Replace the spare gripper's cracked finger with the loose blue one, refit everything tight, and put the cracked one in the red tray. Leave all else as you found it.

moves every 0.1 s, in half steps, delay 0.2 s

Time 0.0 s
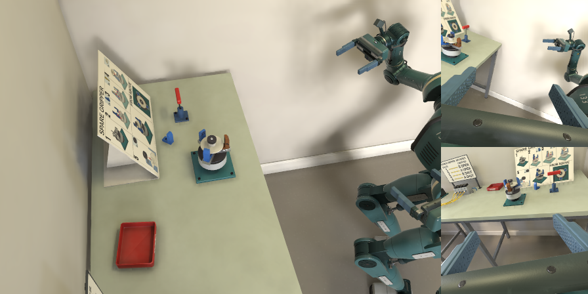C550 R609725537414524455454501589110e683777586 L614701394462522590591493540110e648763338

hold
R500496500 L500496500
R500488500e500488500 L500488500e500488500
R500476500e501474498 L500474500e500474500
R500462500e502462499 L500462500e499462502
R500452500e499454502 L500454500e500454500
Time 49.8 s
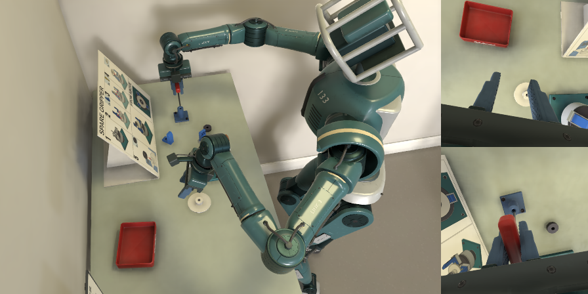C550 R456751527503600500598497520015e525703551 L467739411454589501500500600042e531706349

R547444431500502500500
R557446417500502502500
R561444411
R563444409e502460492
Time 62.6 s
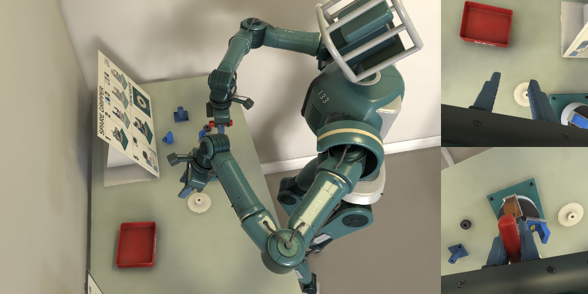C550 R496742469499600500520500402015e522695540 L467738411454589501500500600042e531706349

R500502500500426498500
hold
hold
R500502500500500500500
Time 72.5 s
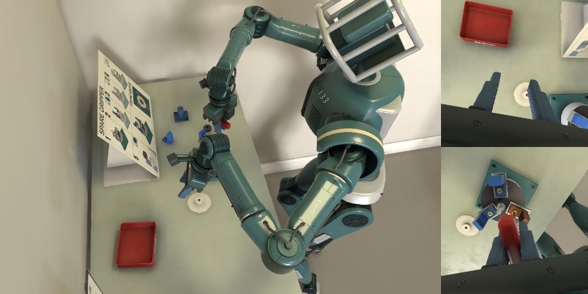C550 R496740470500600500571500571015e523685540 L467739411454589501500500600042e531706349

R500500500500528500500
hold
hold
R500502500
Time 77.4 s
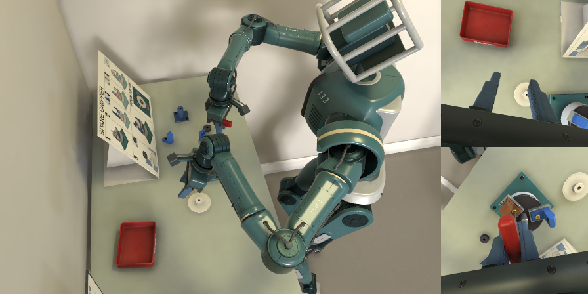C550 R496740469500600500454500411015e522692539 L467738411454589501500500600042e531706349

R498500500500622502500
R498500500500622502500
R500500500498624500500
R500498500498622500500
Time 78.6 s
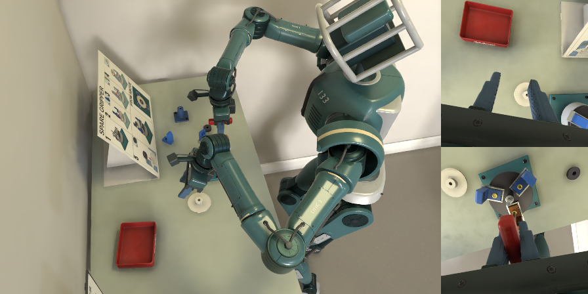C550 R496740469500600500500500600015e523685539 L467739411454589501500500600042e531706349

R500500500500622500500
R500500500500614500500
R500500500498574500500
R500500500500530500500
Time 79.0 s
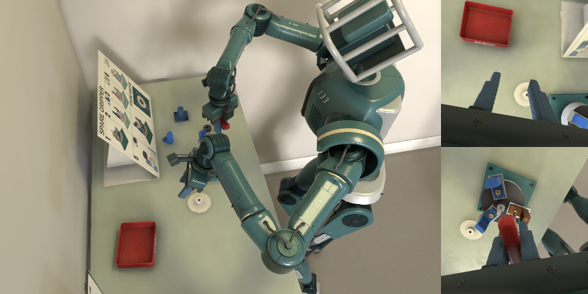C550 R496740469500600500578500563015e524682539 L467739411454589501500500600042e531706349

hold
R500500500500500500500
hold
hold
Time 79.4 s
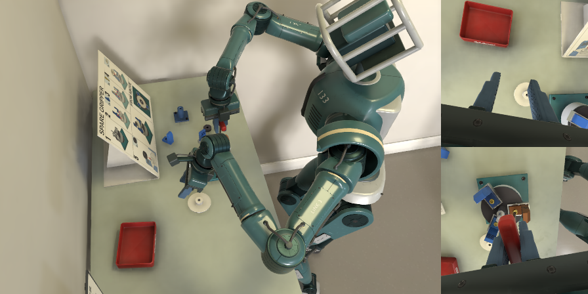C550 R496740469500600500594500534015e524681539 L467738411454589501500500600042e531705349

R502502500
R504506500
R502510500
R500512500500492500500
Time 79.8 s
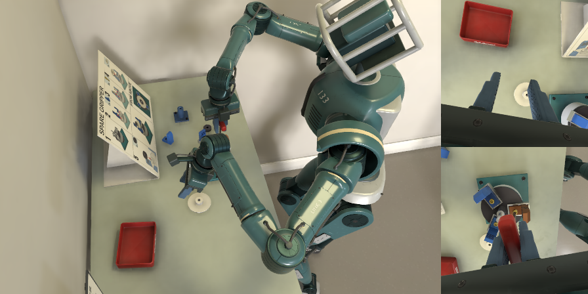C550 R496740469500600500594500534015e524681539 L467738411454589501500500600042e531705349

R500508500500454500500
R502502500500412500500
R500502500500390500500
R500502500502386498500
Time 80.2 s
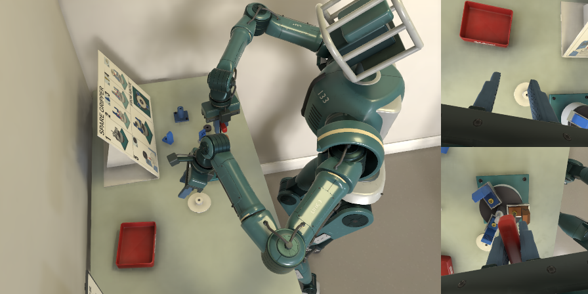C550 R496742469500600500589500546015e524682539 L467738411454589501500500600042e531705349

R500502500502384498500
R502502500500384500500
R502502500500384500500
R502502500500384498500
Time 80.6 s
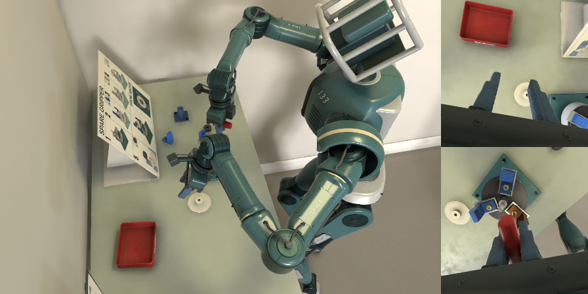C550 R496742469500600500528500596015e523685539 L467739411454589501500500600042e531706349

R500502500502386498500
R502502500500386498500
R502502500500386498500
R502502500500386498500
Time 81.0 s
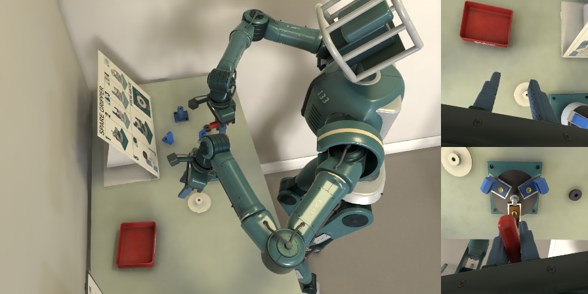C550 R496742469500600500447500585015e523688540 L467739411454589501500500600042e531706349

R502502500502386498500
R502502500502384498500
R502504500500384498500
R502504500500386498500
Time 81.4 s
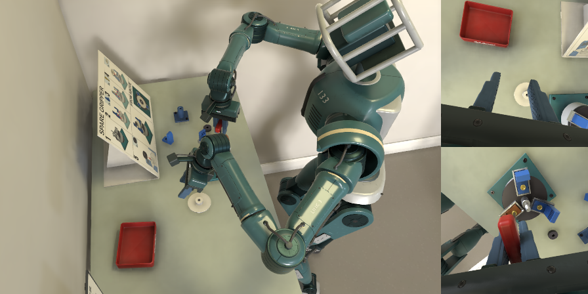C550 R496742469500600500402500519015e522690540 L467739411454589501500500600042e531706349

R502504500502386498500
R502504500502384498500
R502504500500386498500
R502504500500386498500
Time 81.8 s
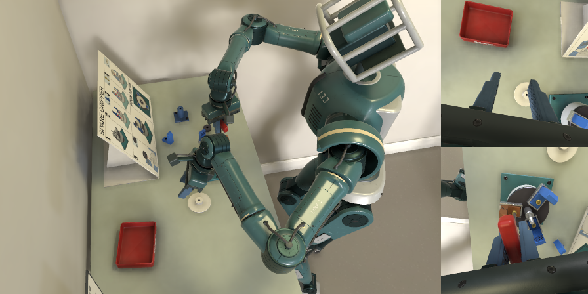C550 R496742469499600500420500440015e522692539 L467738411454589501500500600042e531705349

R502504500502386498500
R502504500502386498500
R502504500500386498500
R502502502500384498500
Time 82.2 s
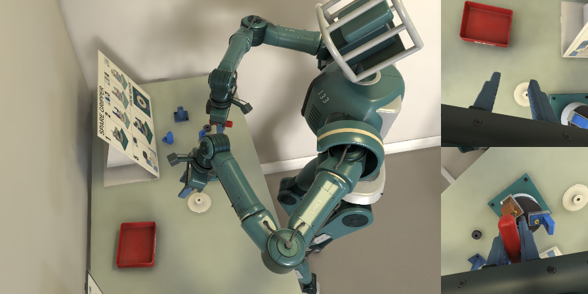C550 R496742469499600500491500400015e522693540 L467738411454589501500500600042e531706349

R502502500502386498500
R502502500502394498500
R502502500502432498500
R502502500500472498500
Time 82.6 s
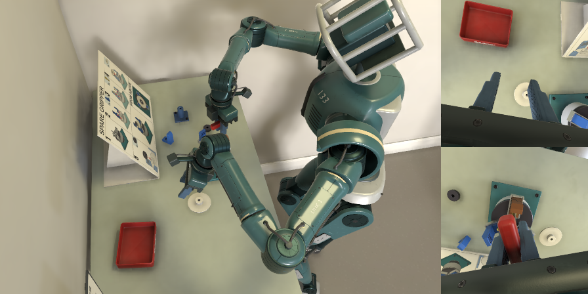C550 R496741469499600500567501426015e522695540 L467739411454589501500500600042e531706349

hold
hold
R502494500
R502482500
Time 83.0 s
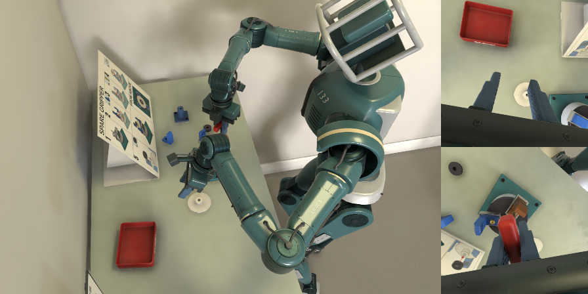C550 R496741469499600500587501450015e522695540 L467738411454589501500500600042e531705349

R502462500
R502448500
R500444500
R498444500500502500500
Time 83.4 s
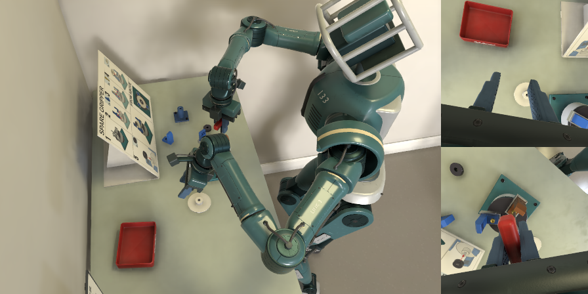C550 R497738469500600500587500450015e522693540 L467739411454589501500500600042e531706349

R494448506500510500500
R486456518500522500500
R469476544500548500500
R453494569500574500500
